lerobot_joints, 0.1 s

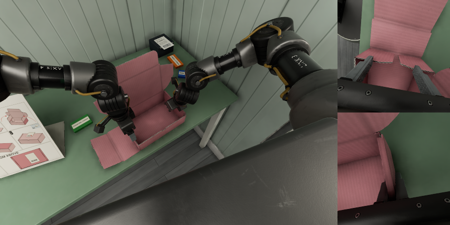R joints 78 32 -118 104 -40 -37 -45, 532 -197 29, 43 11 -90, 26 -97 0, 9. L joints 89 2 -115 98 -64 -4 109, 445 34 89, 0 -1 -100, 97 25 0, 88. Torso joints 786. Base. Head -20 58. Camera 108 -22 688, 50 -19 -84, -35 -94 0
{"right_j1.pos": 78.3, "right_j2.pos": 32.3, "right_j3.pos": -117.9, "right_j4.pos": 103.8, "right_j5.pos": -39.9, "right_j6.pos": -37.3, "right_j7.pos": -44.8, "right_grip.pos": 8, "left_j1.pos": 89.3, "left_j2.pos": 2.2, "left_j3.pos": -115.5, "left_j4.pos": 97.8, "left_j5.pos": -64.1, "left_j6.pos": -3.8, "left_j7.pos": 109.4, "left_grip.pos": 80, "t1.pos": 785.6, "forward.pos": 0.0, "left.pos": 0.0, "turn_left.pos": 0.0, "pan.pos": -20.3, "tilt.pos": 57.9}

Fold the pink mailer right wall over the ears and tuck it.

{"right_j1.pos": 76.0, "right_j2.pos": 32.1, "right_j3.pos": -118.7, "right_j4.pos": 101.3, "right_j5.pos": -35.4, "right_j6.pos": -37.8, "right_j7.pos": -48.8, "right_grip.pos": 6, "left_j1.pos": 88.5, "left_j2.pos": 1.4, "left_j3.pos": -116.3, "left_j4.pos": 96.7, "left_j5.pos": -64.0, "left_j6.pos": -4.2, "left_j7.pos": 108.8, "left_grip.pos": 81, "t1.pos": 783.2, "forward.pos": 0.0, "left.pos": 0.0, "turn_left.pos": 0.0, "pan.pos": -20.2, "tilt.pos": 57.9}
